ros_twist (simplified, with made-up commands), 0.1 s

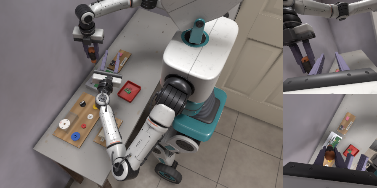R 526 81 997, 6 0 -100, -92 -39 -6, 33. L 431 45 1018, 37 -93 5, -91 -37 -20, 47. Base. Camera -59 656 1887, 25 -47 -85, -88 -47 -1

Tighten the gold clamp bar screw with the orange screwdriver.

right_twist: {linear: {x: 0.007, y: -0.007, z: 0.002}, angular: {x: -0.13, y: -0.03, z: 2.24}}
right_gripper: {position: 0.000}
left_twist: {linear: {x: 0.000, y: 0.000, z: 0.000}, angular: {x: 0.00, y: 0.00, z: 0.00}}
left_gripper: {position: 0.047}
cmd_vel: {linear: {x: 0.000, y: 0.000}, angular: {z: 0.00}}
